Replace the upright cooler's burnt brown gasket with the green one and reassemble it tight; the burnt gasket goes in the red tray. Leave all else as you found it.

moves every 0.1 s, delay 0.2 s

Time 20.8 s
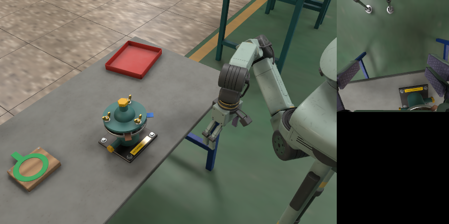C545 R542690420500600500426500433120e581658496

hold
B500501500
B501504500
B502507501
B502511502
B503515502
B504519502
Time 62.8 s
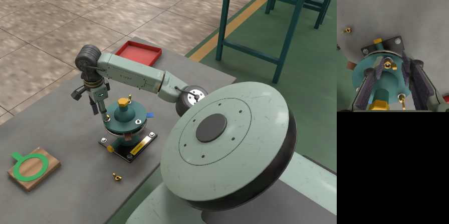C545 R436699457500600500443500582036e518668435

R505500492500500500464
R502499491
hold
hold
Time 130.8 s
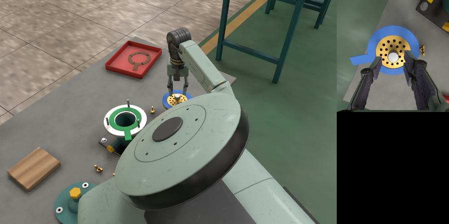C545 R507708495500600500401500512044e547674418

R500509500
R500504500
hold
hold
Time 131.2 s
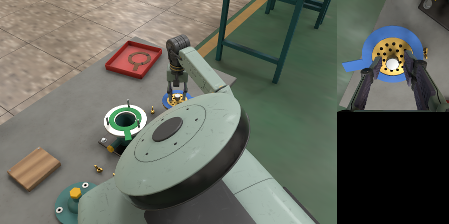C545 R507713495500600500401500512044e548676418

R500500500500500500460
R500500500500500500460
R500500500500500500460
R500500500500500500462
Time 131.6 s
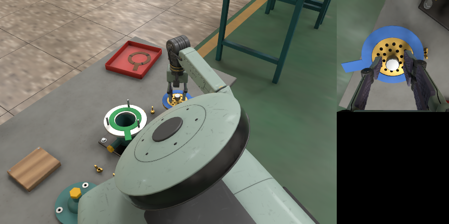C545 R507713495500600500401500512037e548676418

hold
hold
hold
hold
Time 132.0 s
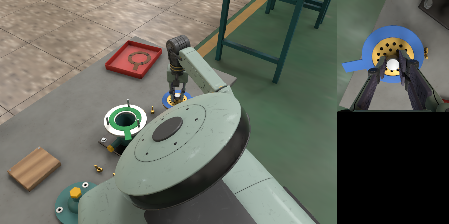C545 R507713495500600500401500512025e548676418

hold
hold
R497492499
R495482497
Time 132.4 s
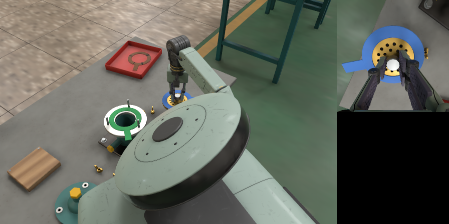C545 R507713495500600500401500512024e548676418

R490469492
R485458487
R479456484
R475458482
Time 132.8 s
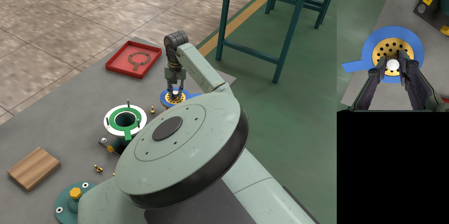C545 R502701491500600500401500512024e546671418

R473459480
R474460481e488478497
R476463483e487480498
R478468485e487482498
